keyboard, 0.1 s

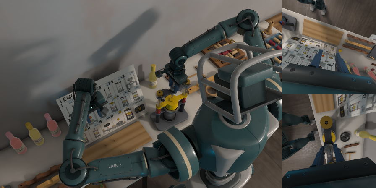R 145 1041 788, 0 100 0, -57 0 82, 29. L -206 990 594, 0 100 0, -81 0 -59, 42. Base. Camera 1321, -1 81 58, 100 1 0

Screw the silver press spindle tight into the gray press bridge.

R> z15
